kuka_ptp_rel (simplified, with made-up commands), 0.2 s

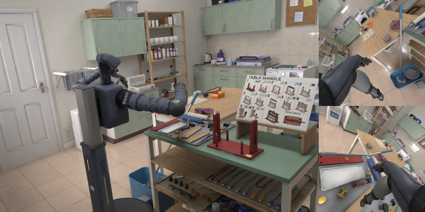R joints 59 82 -51 124 91 -55 -1, 464 -274 184, 11 7 -99, 74 65 13, 96, tips 15 -12 123, 21 106 124, 4 106 125, -12 107 122, -28 104 102. L joints 94 85 -57 128 87 -91 42, 409 346 301, 0 1 -100, -100 0 0, 96, tips 15 12 123, 21 -106 124, 4 -106 125, -13 -107 122, -28 -104 102. Torso joints 693. Base. Camera -860 -1478 701, 66 71 -26, 71 -69 -8

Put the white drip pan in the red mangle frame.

R: PTP_REL {A1 -0.93, A2 -3.97, A3 -0.97, A4 -1.74, A5 1.95, A6 -1.45, A7 -7.90}
